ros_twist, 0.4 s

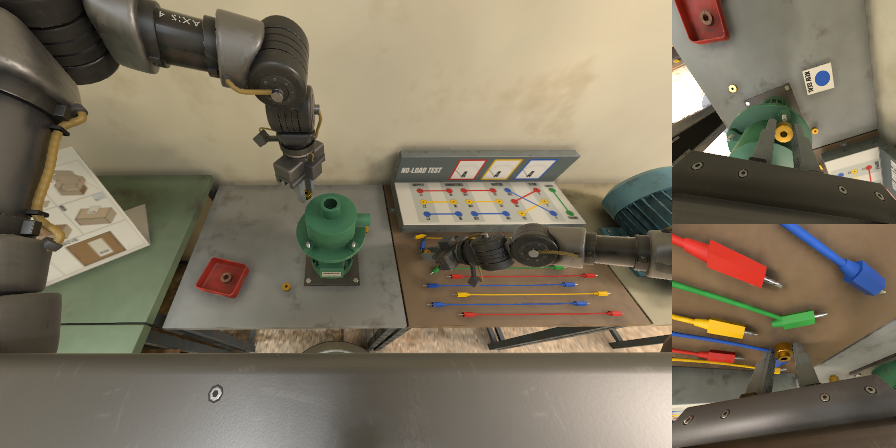R 463 -303 16, 42 34 -84, -63 78 0, 26. L 500 73 260, 0 0 -100, 82 -57 0, 22. Base. Head 0 55. Camera 122 0 668, 57 0 -82, 0 -100 0

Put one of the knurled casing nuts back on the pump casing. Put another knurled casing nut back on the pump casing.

right_twist: {linear: {x: 0.000, y: 0.000, z: 0.027}, angular: {x: 0.00, y: 0.00, z: 0.00}}
right_gripper: {position: 0.000}
left_twist: {linear: {x: 0.000, y: 0.000, z: 0.000}, angular: {x: 0.00, y: 0.00, z: 0.00}}
left_gripper: {position: 0.000}
cmd_vel: {linear: {x: 0.000, y: 0.000}, angular: {z: 0.000}}
head: {pan: 0.00, tilt: 0.00}
